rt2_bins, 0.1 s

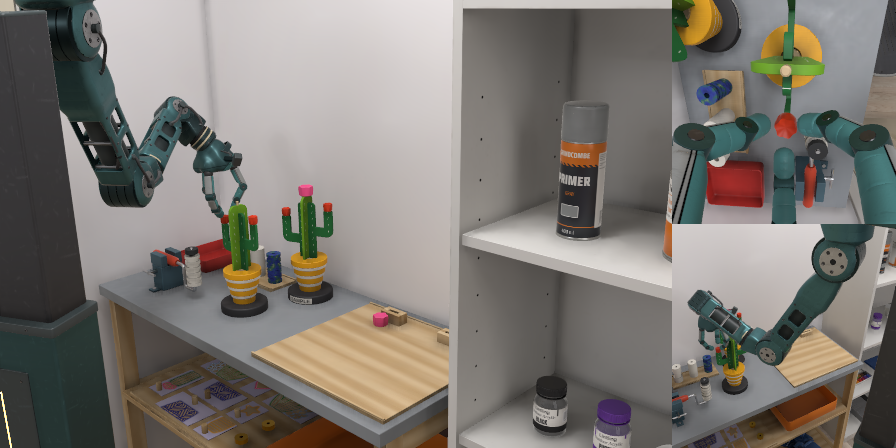R 524 -23 232, 1 -12 -99, -56 82 -10, 27, tips 0 -22 153, 19 11 153, -19 11 153. Base. Camera -993 -877 724, 89 34 -30, 35 -94 -3

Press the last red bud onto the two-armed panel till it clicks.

0 128 128 130 123 132 128 207 128 128 128 128 128 128 128 128 128 128 128 128
